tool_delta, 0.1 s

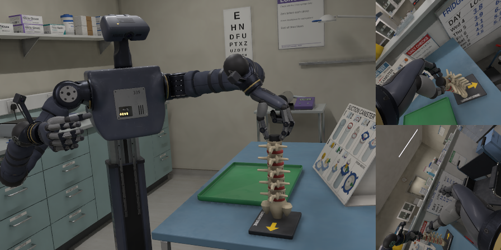R -276 139 959, 98 -17 1, 3 9 -100, 96, tips 15 -12 123, 21 106 124, 4 106 125, -13 107 122, -28 104 102. L 226 230 1061, 0 100 -1, -93 0 37, 27, tips 15 -26 125, 24 -68 125, 6 -68 125, -10 -40 66, -22 -39 60. Camera 492, -1 17 99, 100 7 0

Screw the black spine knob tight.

R500500500500500500500 L500500500500498479495t500498500i500503500m500503500r500500500l500500500
